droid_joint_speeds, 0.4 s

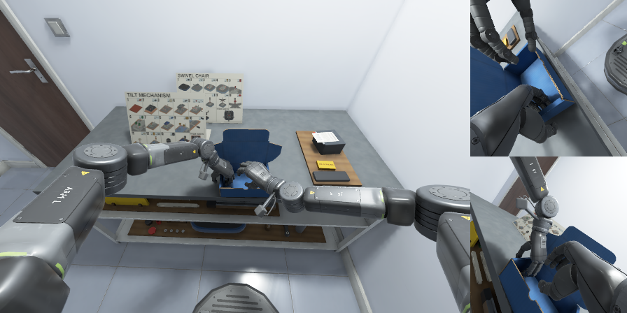R joints 67 37 -105 102 -29 -29 104, 497 -3 888, 42 39 -82, 61 55 57, 33, tips 15 23 124, 21 71 125, 4 71 125, -12 72 121, -27 74 109. L joints 75 21 -105 59 -75 46 124, 544 101 794, 7 24 -97, -10 97 24, 35, tips 15 -26 124, 21 -76 125, 4 -74 125, -12 -73 121, -27 -72 109. Torso joints 347. Base. Head 4 45. Camera 79 4 1441, 70 5 -72, 6 -100 0

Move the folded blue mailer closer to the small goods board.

[-0.38, 0.12, 0.95, -0.70, -0.79, 1.98, 0.07, 0.65, 0.000, 0.000, 0.000, 0.000, 0.000, 0.000, 0.000, 0.000, 0.000, 0.000, 0.000, 0.000, 0.000, 0.000, 0.000, 0.00, 0.00, 0.00, 0.00, 0.00, 0.00, 0.00, 0.65, 0.000, 0.000, 0.000, 0.000, 0.015, 0.001, 0.000, 0.006, -0.001, 0.000, 0.007, 0.001, 0.000, 0.000, 0.000, 0.001, 0.000, 0.000, 0.000, 0.00, 0.00]
